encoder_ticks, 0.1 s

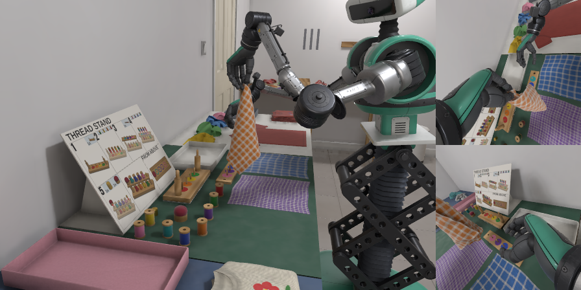R joints 46 34 -39 91 83 -55 26, 544 -24 173, -28 72 -63, 94 33 -4, 38, tips 15 21 124, 21 73 125, 4 74 125, -13 74 122, -28 76 109. L joints 70 32 -31 102 68 -106 3, 504 137 340, -9 10 -99, -70 70 14, 0, tips 17 -47 124, 22 -56 127, 4 -46 125, -13 -47 122, -27 -49 109. Torso joints 254. Base. Camera 331 1307 496, 21 -93 -30, -97 -22 1
2571,2436,1599,3087,2994,1423,2344,38,15,21,124,21,73,125,4,74,125,-13,74,122,-28,76,109,2848,2416,1693,3205,2823,844,2082,0,17,-47,124,22,-56,127,4,-46,125,-13,-47,122,-27,-49,109,254,0,0,2048

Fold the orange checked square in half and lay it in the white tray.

2622,2388,1586,3009,3036,1363,2267,34,14,21,124,21,73,126,4,73,125,-13,73,122,-28,75,109,2847,2416,1694,3205,2823,844,2081,0,17,-61,117,20,-43,122,5,-41,122,-13,-47,122,-27,-49,109,254,0,0,2048
